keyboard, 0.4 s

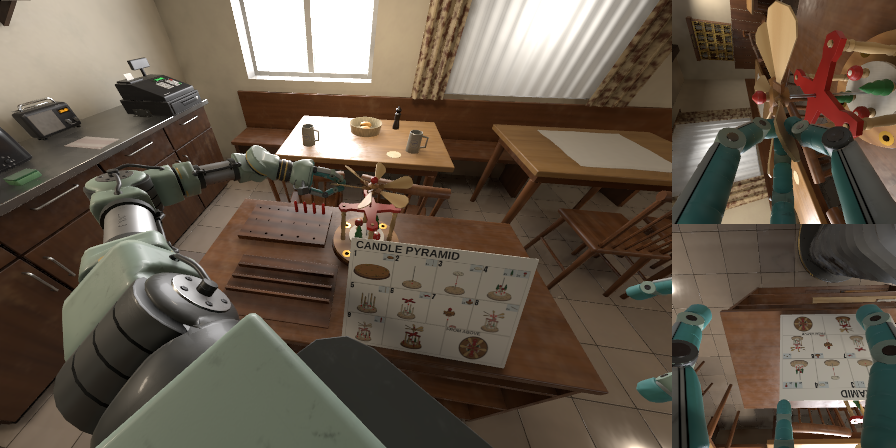R 400 278 75, 0 100 0, -77 0 64, 142, tips 0 -82 147, 71 41 147, -71 41 147. L 12 379 567, 94 33 10, -21 77 -60, 0, tips 0 9 148, 6 -5 146, -6 -5 146. Base. Head 40 44. Camera 669, 0 69 72, 100 0 0

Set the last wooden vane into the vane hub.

L> d7 f1 w1 x1
